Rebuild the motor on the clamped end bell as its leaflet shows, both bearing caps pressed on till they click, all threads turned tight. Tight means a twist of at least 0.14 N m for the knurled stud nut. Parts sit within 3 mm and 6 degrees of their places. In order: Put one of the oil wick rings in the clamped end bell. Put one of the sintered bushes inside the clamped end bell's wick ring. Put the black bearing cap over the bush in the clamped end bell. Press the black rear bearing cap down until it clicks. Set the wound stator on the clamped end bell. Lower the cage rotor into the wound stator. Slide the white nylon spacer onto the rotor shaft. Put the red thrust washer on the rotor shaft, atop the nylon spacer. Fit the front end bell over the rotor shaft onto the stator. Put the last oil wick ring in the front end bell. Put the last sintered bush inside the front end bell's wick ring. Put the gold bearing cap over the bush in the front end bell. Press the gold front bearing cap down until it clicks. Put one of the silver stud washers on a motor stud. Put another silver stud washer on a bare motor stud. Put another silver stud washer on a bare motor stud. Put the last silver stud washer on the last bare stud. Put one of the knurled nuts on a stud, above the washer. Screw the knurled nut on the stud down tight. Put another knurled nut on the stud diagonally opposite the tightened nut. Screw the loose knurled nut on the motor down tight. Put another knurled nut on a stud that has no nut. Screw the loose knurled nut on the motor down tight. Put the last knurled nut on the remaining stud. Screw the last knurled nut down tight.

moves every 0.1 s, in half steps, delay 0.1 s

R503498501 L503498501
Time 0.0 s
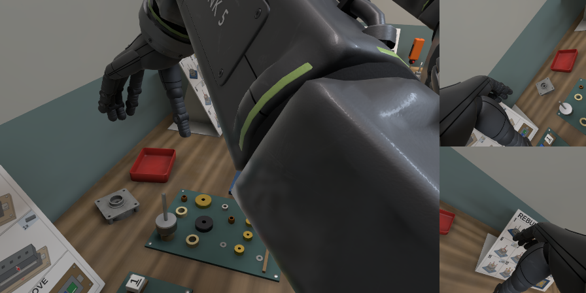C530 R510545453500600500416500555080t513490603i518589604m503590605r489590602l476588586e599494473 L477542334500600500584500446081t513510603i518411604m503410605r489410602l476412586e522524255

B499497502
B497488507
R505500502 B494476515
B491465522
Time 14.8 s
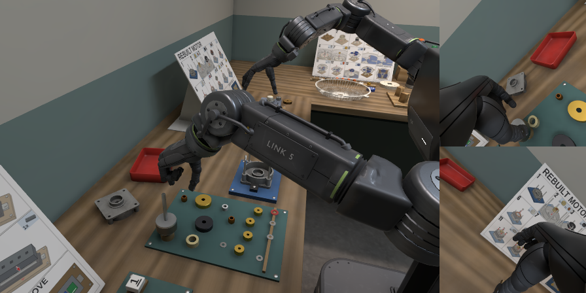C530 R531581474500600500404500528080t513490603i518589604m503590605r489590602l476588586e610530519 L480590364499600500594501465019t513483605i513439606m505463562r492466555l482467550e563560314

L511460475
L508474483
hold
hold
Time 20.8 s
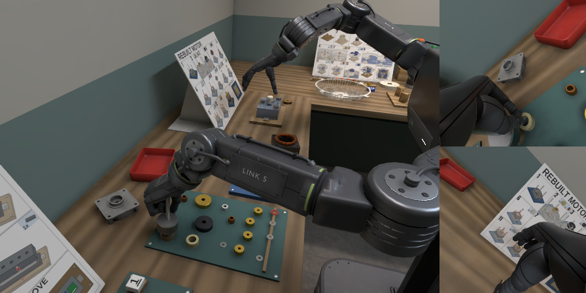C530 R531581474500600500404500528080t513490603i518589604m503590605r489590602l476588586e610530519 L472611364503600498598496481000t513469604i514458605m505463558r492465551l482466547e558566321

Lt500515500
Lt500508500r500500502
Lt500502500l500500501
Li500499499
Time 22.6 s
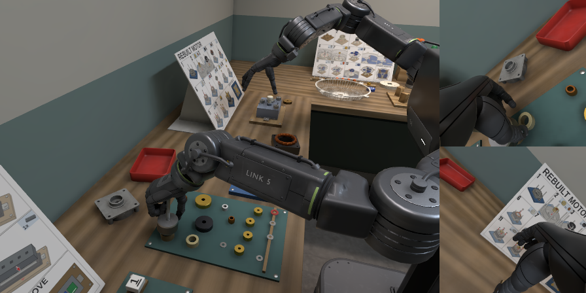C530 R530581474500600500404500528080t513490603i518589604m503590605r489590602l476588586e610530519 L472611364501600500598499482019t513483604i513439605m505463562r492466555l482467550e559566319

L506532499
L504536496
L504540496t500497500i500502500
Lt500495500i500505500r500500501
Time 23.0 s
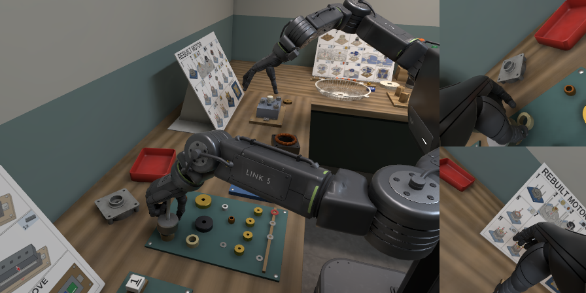C530 R531581474500600500404500528080t513490603i518589604m503590605r489590602l476588586e610530519 L472611364502600499598498481019t513483604i513439605m505463562r491466555l482467550e559566320

hold
Lt500496500i500505500
L504538496t500496500i500505500
Lt500496500i500505500
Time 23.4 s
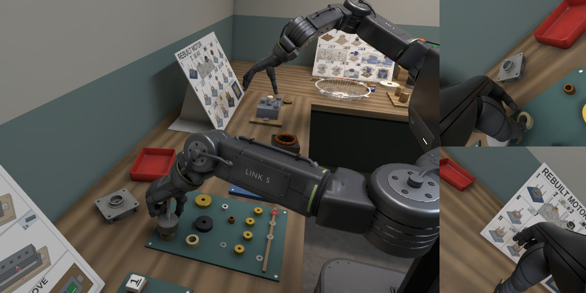C530 R531581474500600500404500528080t513490603i518589604m503590605r489590602l476588586e610530519 L472611364502600499598497481012t513478604i513444605m505463562r491466555l482467550e558566321

Lt500496500i500505500
Lt500496500i500505500
Lt500496500i501505500
Lt500496500i501505500
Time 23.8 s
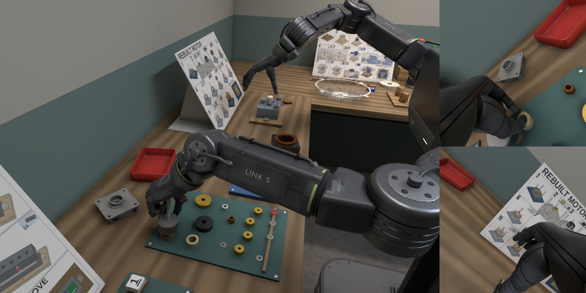C530 R531581474500600500404500528080t513490603i518589604m503590605r489590602l476588586e610530519 L472611364502600498598497481003t513473604i513451606m505463562r491466555l482467550e558567321

Lt500496500i501505500
Lt499496500i500505500
Lt499495500i500505499
Lt500495500
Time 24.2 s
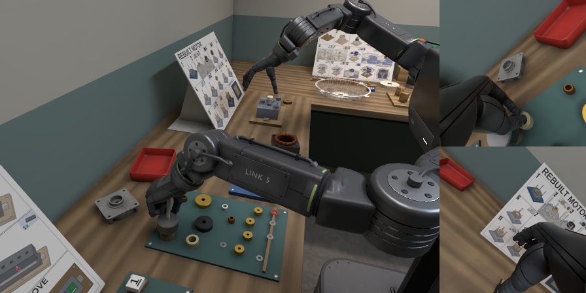C530 R531581474500600500404500528080t513490603i518589604m503590605r489590602l476588586e610530519 L472611364502600498598497481000t513469605i514455606m505463562r491466555l482467550e558567321

Lt500495500
Lt501496498i501505498
Lt501495498i501507498m500500498r500500498l500500498
Lm500500497
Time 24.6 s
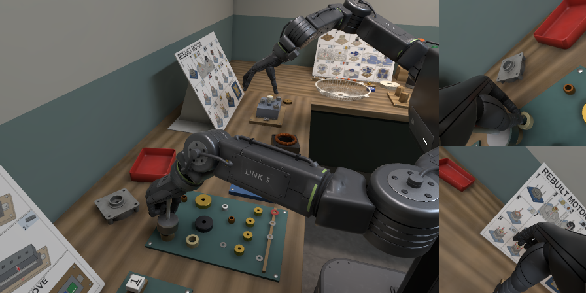C530 R531581474500600500404500528080t513490603i518589604m503590605r489590602l476588586e610530519 L472611364502600498598497481000t513466605i514457605m505463562r491466555l482467550e558567321

Lr500500497l501500498
Lm500500497l501499498
Lr500500498
L498502498500500500500r500500498
Li501504498m500500499l500500499
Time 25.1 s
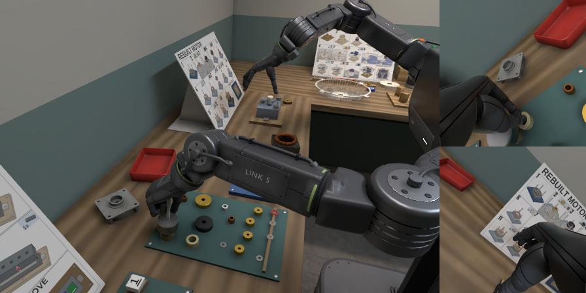C530 R531581474500600500404500528080t513490603i518589604m503590605r489590602l476588586e610530519 L472611364502600498598497481000t513467605i514458605m505463558r492466552l482467547e558567321

Lr500500499l500500499
Lt500495498
Li501504499
hold
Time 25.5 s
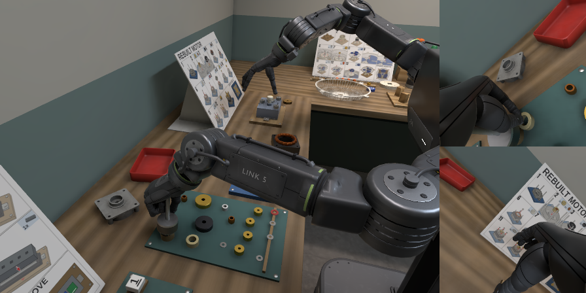C530 R531581474500600500404500528080t513490603i518589604m503590605r489590602l476588586e610530519 L472611364504600498598496481000t513467605i514458605m505463557r492466551l482467546e558566322

L502498500500500500500
hold
Lt500496498
hold
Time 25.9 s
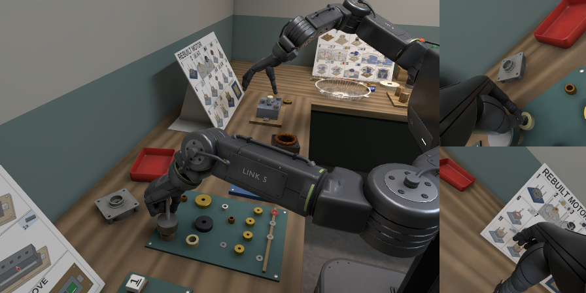C530 R531581474500600500404500528080t513490603i518589604m503590605r489590602l476588586e610530519 L472611364504600498598496481000t513467604i515458605m505463557r492466551l482466546e558566322

L502498500500500500500
Li500503499
Lt500496499
hold
Lt500497499
Lt500502500i500496501m500500501r500500501l500500501
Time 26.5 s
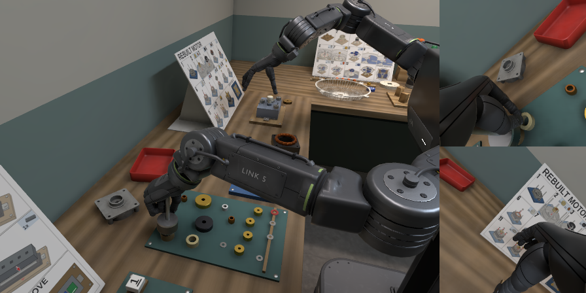C530 R531581474500600500404500528080t513490603i518589604m503590605r489590602l476588586e610530519 L472611364504600498598495481000t513467604i515458605m505463557r492466551l482466546e558566322

Lt499511500i498483502m500500504r500501502l501501502
Lt499516500i498480501m500500505r500502503l501501503
Lt499516500i498480500r500501503
Lt500512500
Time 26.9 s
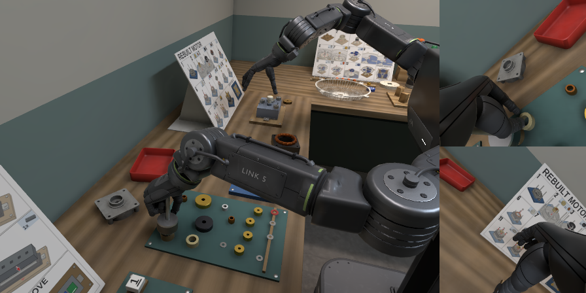C530 R531581474500600500404500528080t513490603i518589604m503590605r489590602l476588586e610530519 L472611364504600498598496481007t513475604i513447608m505463560r492467553l482467548e558566322

Lt500504500i499496499l500500501
Lt501500500i500500499r500499501l500500501
L504502500500500502500t500498500
L506512499503498506500
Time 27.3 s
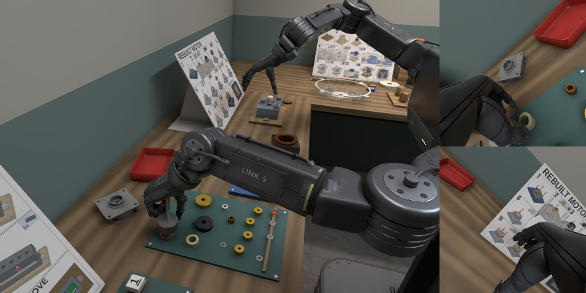C530 R531581474500600500404500528080t513490603i518589604m503590605r489590602l476588586e610530519 L472611364504600498598496481022t512485604i512437606m505463562r492467555l482468549e558566322

L508516497505496509500
L508504499t500499500
L508494499504498504500i500501500
L508492501
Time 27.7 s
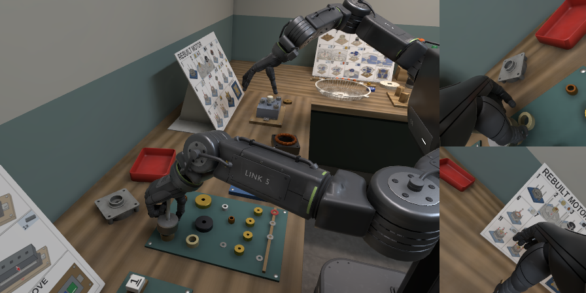C530 R531581474500600500404500528080t513490603i518589604m503590605r489590602l476588586e610530519 L472611364502600499598498482020t512483604i513438605m505463562r492466555l482468550e559566320

hold
hold
hold
hold
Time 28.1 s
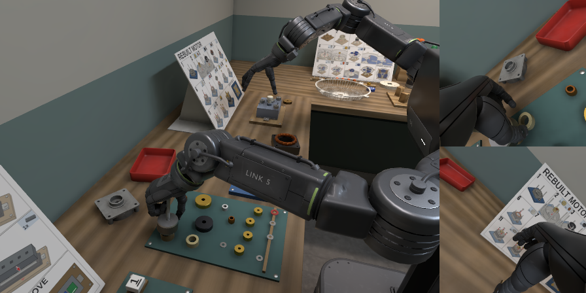C530 R530581474500600500404500528080t513490603i518589604m503590605r489590602l476588586e610530519 L472610364501600500598499481020t513483604i513439605m505463562r492466556l482468550e559566319

L504506498r500501500
L504514498
L504524498
L506532501
L506536499
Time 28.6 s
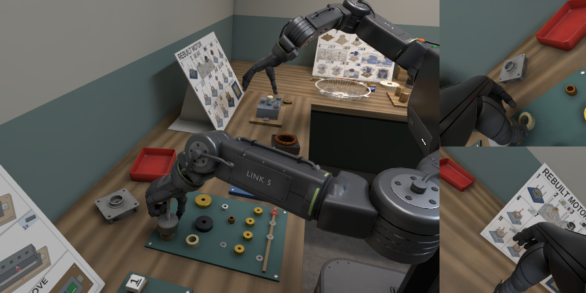C530 R531581474500600500404500528080t513490603i518589604m503590605r489590602l476588586e610530519 L472611364501600500598499481020t513483604i513439605m505463562r492466555l482468550e559567320

L504540498t500498500i500503500
Lt500496500i500505500
L504540496
Lt500496500i500505500
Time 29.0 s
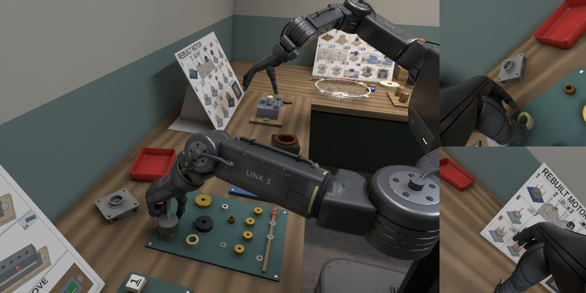C530 R531581474500600500404500528080t513490603i518589604m503590605r489590602l476588586e610530519 L472611364502600499598498481017t513482604i513441605m505463562r492466555l482468550e559567321

Lt500497500i500505500
L504538496t500497500i500505500
Lt500497500i500505500
Lt500496500i500505500
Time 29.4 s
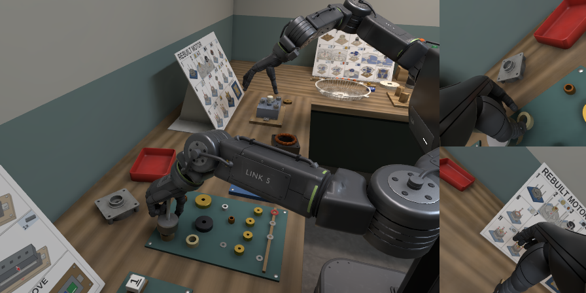C530 R531581474500600500404500528080t513490603i518589604m503590605r489590602l476588586e610530519 L472611364502600498598498481010t513477604i513447605m505463562r492466555l482468550e558567321

Li501505500
Lt500496500i501505500
Lt500496500i501505500
Li500505500
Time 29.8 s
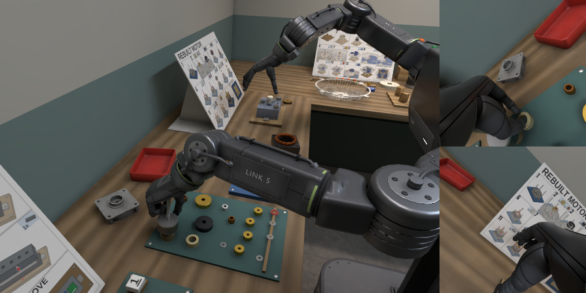C530 R531581474500600500404500528080t513490603i518589604m503590605r489590602l476588586e610530519 L472611364502600498598498481004t513474604i514452606m505463562r492466556l482468550e558567321

Lt500496500i500505499
Lt499496500
Lt499496500
Lt500496500
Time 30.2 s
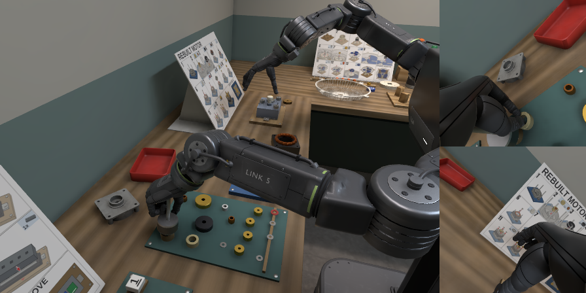C530 R531581474500600500404500528080t513490603i518589604m503590605r489590602l476588586e610530519 L472611364502600498598498481000t513469604i514458605m505463562r492466556l482468550e558567321

Lt500495500
Lt500497500i500499500
Lt501494498i501505498m500500499r500500499l500499499
Li501506498m500500497r500500498l500499498
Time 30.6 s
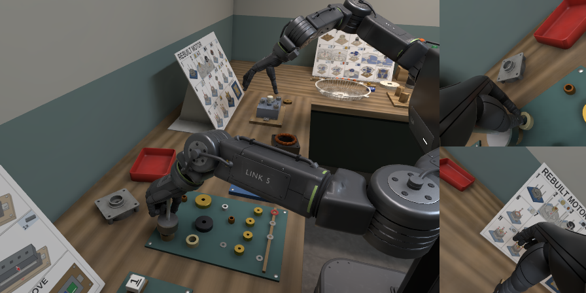C530 R531581474500600500404500528080t513490603i518589604m503590605r489590602l476588586e610530519 L472611364502600498598498481000t512467605i514456605m505463562r492466556l482468550e558567321

Lr500500497l501500498
L498502498500500500500m500500497l501500498
Lm500500497r500500498l501500498
Lr500500498
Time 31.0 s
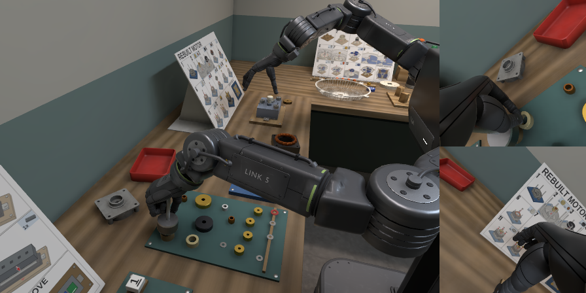C530 R531581474500600500404500528080t513490603i518589604m503590605r489590602l476588586e610530519 L472611364504600497598496481000t513466604i514457605m505463559r492466553l482467548e558567322

Ll500499499
Lr500499499
Lr500499499
Lt500496499i501504499
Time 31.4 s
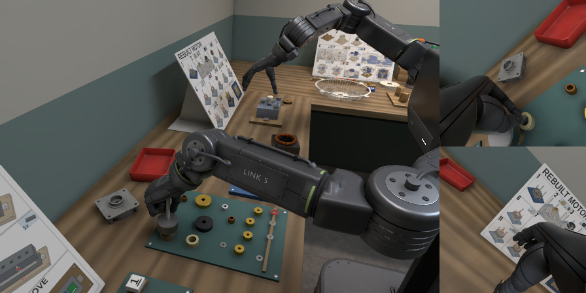C530 R531581474500600500404500528080t513490603i518589604m503590605r489590602l476588586e610530519 L472611364503600498598497481000t513466604i514458605m505463557r492465551l482466546e558567321

L502498500500500500500
Lt500496498
hold
Lt500495498
hold
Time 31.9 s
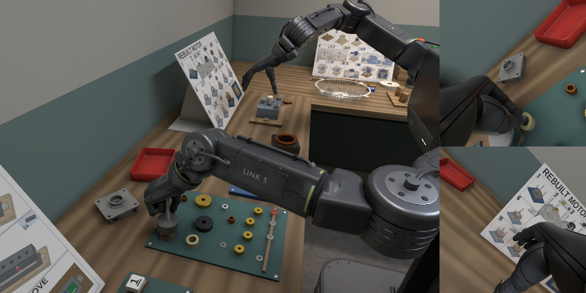C530 R531581474500600500404500528080t513490603i518589604m503590605r489590602l476588586e610530519 L472611364503600498598497481000t513467604i515458605m505463557r492465551l482466546e558567321

Lt500497499i500502499
Lt499505500i499493501m500500502r500500502l500500501
Lt499514500i498483501m500500505r500502503l500500502
Lt499516500i498481500
Lt499516500m500500502r500501503
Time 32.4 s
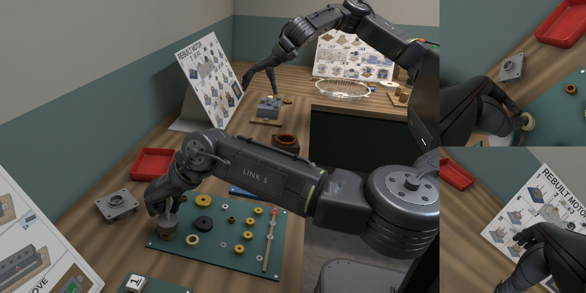C530 R531581474500600500404500528080t513490603i518589604m503590605r489590602l476588586e610530519 L472611364503600498598497481005t513473604i513448606m505463560r492466553l482466547e558567321

Lm500500501l500500501
Lt500503500l500501502
Lt500499500m500500501
L504506500502500502500
L508516499504498504500
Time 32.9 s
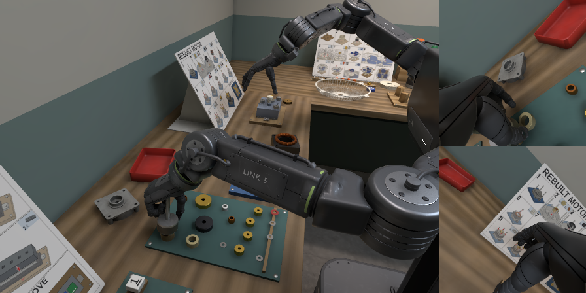C530 R531581474500600500404500528080t513490603i518589604m503590605r489590602l476588586e610530519 L472611364503600498598497481022t512485604i512438605m505463562r492467555l482467550e558567321

L508512499505496507500t500499500
L508498499
L508492499
hold
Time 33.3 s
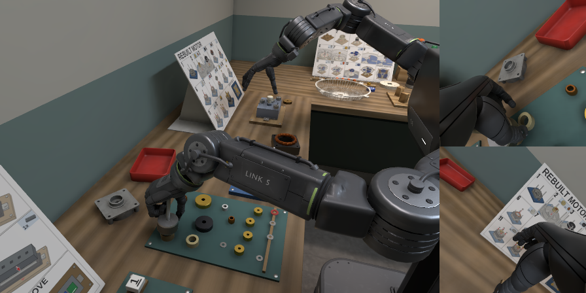C530 R530581474500600500404500528080t513490603i518589604m503590605r489590602l476588586e610530519 L472611364502600500598498482020t512483604i512438605m505463562r492467555l482467550e559567320

L506494499
hold
Lr499500500
hold
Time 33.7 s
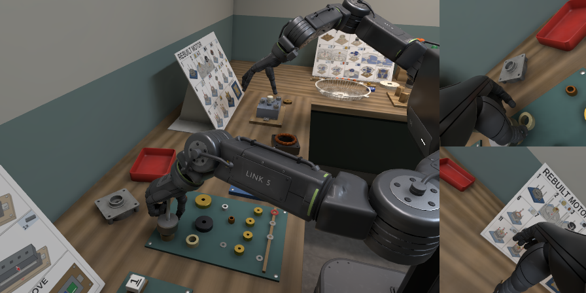C530 R530581474500600500404500528080t513490603i518589604m503590605r489590602l476588586e610530519 L472610364501600500598499482020t512483604i512438605m505463562r492466556l482467550e559567319

hold
L504506498
L504516498r500500499
L504524498
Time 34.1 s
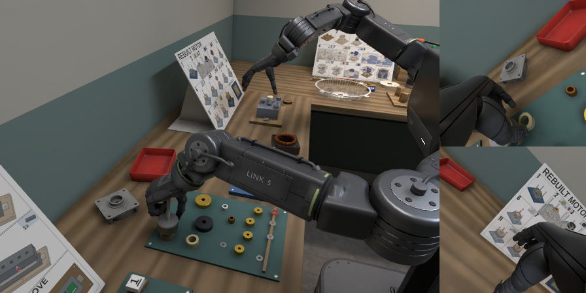C530 R531581474500600500404500528080t513490603i518589604m503590605r489590602l476588586e610530519 L472611364501600501598499482020t512483604i512438605m505463562r491466556l482467550e559567319

L506532499r500501500
L504538498
L504540498t500498500i500502500
L504540498t500496500i500505500
